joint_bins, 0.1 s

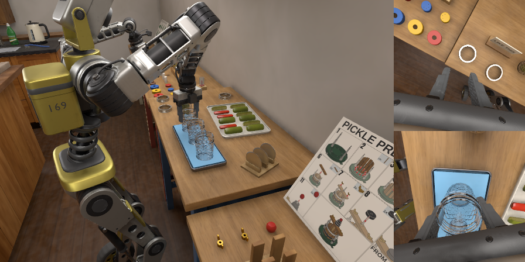R joints 119 3 -132 101 -59 50 -16, 388 -10 936, -2 0 -100, 100 0 -2, 64. L joints 73 87 -59 112 -92 88 24, 404 420 1062, 29 0 -96, 0 -100 0, 36. Torso joints 437. Base. Camera -88 -828 1413, 46 73 -50, 84 -55 -3

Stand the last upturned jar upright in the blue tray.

128 128 128 128 128 128 128 195 128 128 128 128 128 128 128 82 128 128 128 128
